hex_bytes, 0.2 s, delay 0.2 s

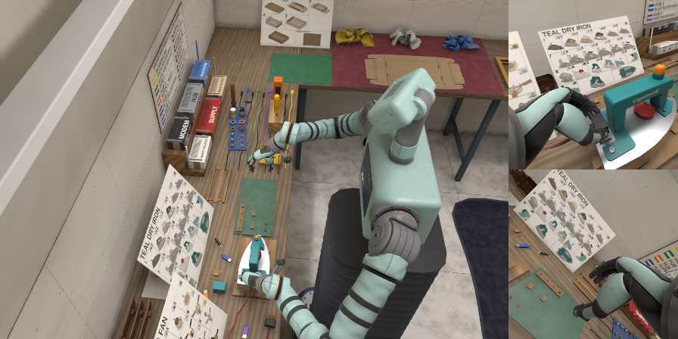R 10 1218 1113, 0 100 0, -100 0 9, 52, tips 13 7 105, 20 72 105, 5 72 106. L -26 1379 760, 7 83 55, 99 0 -13, 25, tips 12 -19 104, 19 -57 105, 5 -57 105. Base. Camera 1487, -1 74 67, 100 1 0

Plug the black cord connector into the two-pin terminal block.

8008008008008008005B58008008008008008008008008007F07F88218117837C8E12800800800800800800800800800800800800
